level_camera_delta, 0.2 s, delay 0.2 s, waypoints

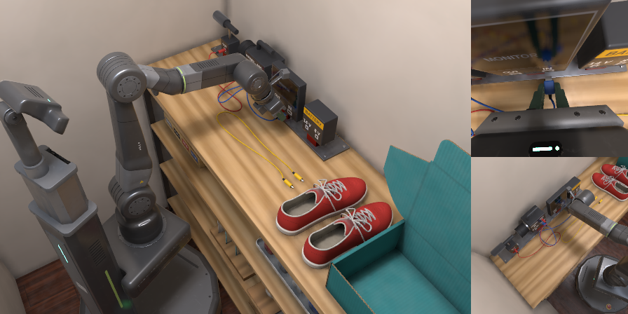R 108 1048 1158, 41 88 25, 51 1 -86, 20. Camera 1110, -2 73 68, 100 3 0

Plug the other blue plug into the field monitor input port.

R508500505500501500480
